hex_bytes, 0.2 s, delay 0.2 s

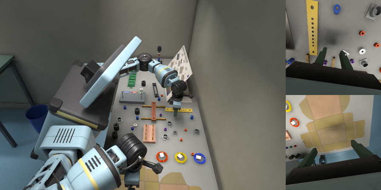R -34 706 333, 0 100 0, -4 0 -100, 110. L 211 916 892, 0 100 0, -13 0 -99, 42. Base. Camera 983, 0 65 76, 100 0 0

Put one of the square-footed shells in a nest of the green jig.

80080080080080080000079B8B689B8008008009F2800800800
